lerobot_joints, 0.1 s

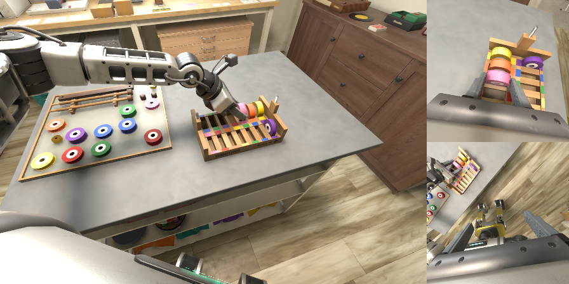R joints 163 31 -116 88 -31 111 -127, 302 -159 474, 0 0 -100, 0 -100 0, 110. L joints 82 40 -100 95 -96 34 -2, 537 61 55, 37 -57 -74, -84 -54 0, 51. Torso joints 422. Base. Head 16 52. Camera 112 21 428, 59 17 -79, 27 -96 0
{"right_j1.pos": 163.4, "right_j2.pos": 31.5, "right_j3.pos": -116.4, "right_j4.pos": 87.7, "right_j5.pos": -30.8, "right_j6.pos": 110.7, "right_j7.pos": -127.4, "right_grip.pos": 100, "left_j1.pos": 82.5, "left_j2.pos": 40.1, "left_j3.pos": -99.6, "left_j4.pos": 94.7, "left_j5.pos": -95.6, "left_j6.pos": 33.8, "left_j7.pos": -2.2, "left_grip.pos": 46, "t1.pos": 421.7, "forward.pos": 0.0, "left.pos": 0.0, "turn_left.pos": 0.0, "pan.pos": 16.0, "tilt.pos": 51.9}

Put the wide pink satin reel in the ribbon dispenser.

{"right_j1.pos": 163.4, "right_j2.pos": 31.5, "right_j3.pos": -116.4, "right_j4.pos": 87.8, "right_j5.pos": -30.8, "right_j6.pos": 110.7, "right_j7.pos": -127.4, "right_grip.pos": 100, "left_j1.pos": 81.4, "left_j2.pos": 39.9, "left_j3.pos": -99.8, "left_j4.pos": 94.0, "left_j5.pos": -96.2, "left_j6.pos": 32.7, "left_j7.pos": -2.5, "left_grip.pos": 41, "t1.pos": 421.7, "forward.pos": -0.1, "left.pos": 0.0, "turn_left.pos": 0.0, "pan.pos": 15.9, "tilt.pos": 51.7}
